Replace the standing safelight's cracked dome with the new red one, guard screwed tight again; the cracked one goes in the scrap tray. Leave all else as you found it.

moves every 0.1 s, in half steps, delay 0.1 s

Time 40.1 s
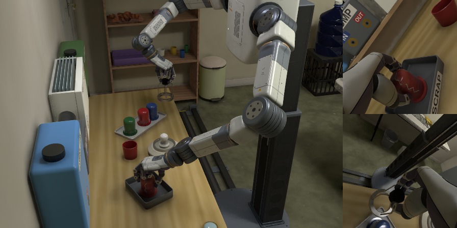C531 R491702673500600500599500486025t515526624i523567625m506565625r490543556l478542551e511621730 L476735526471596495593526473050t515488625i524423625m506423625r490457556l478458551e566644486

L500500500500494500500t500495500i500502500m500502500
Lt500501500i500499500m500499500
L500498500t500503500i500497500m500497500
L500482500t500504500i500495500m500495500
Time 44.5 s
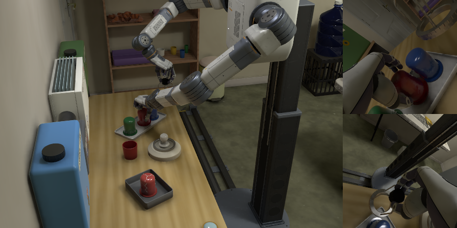C531 R491702673500600500599500486025t515526624i523567625m506565625r490543556l478542551e511621730 L464735650471593523540534415066t515494625i524413626m506413626r490460566l479461559e522656557

Lt500496500i500505500m500505500
Lm500505500
Lt500497500i500505500m500505500
Lt500496500i500505500m500506500
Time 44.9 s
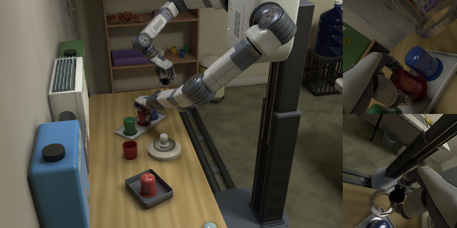C531 R491702672500600500599500486025t515526624i523567625m506565625r490543556l478542551e511621730 L464735650469593522542534416056t515490625i523419626m506419626r490460566l479461559e524658558

Lt500501500i500505500m500501500
L500500500t500498500i500501500m500502500
Lt500490499i500503499m500504498r500500498l500500499
L500498500t501483498i500505499m500507498r500500497l500500497
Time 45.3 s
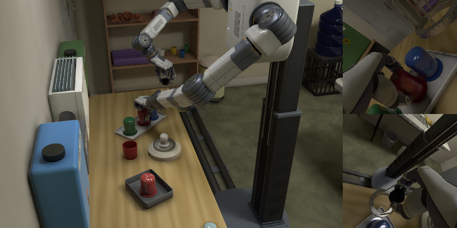C531 R491702673500600500599500486025t515526624i523567625m506565625r490543556l478542551e511621730 L464735650469593522542534416054t515491625i524422626m506421626r490460566l479461559e524658558

L500484500t501482498i499507499m500508498l501500497
L500468500t501481498i499510499m500510498r500500497
L500448500m500511498r500500497l501499498
L502436500m500510498l500500498e479474468
